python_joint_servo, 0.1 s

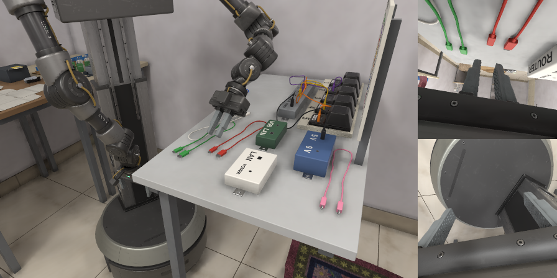R joints 21 -3 -123 38 -27 -16 8, 130 -71 506, -20 6 -98, -76 -64 11, 110. L joints 27 40 -53 100 -44 -13 38, 462 122 860, 23 -70 -68, 95 30 2, 21. Torso joints 857. Base. Camera 1084 -253 1239, -76 43 -48, 51 86 -4
right.servo_j([0.371, -0.056, -2.153, 0.665, -0.475, -0.279, 0.144])
right.gripper.move(0.110)
left.servo_j([0.472, 0.692, -0.921, 1.749, -0.770, -0.231, 0.659])
left.gripper.move(0.021)
torso.move(0.857)
base.move(0.000, 0.000, 0.000)

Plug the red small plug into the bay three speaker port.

right.servo_j([0.371, -0.057, -2.153, 0.662, -0.476, -0.277, 0.144])
left.servo_j([0.433, 0.666, -0.916, 1.671, -0.708, -0.173, 0.602])
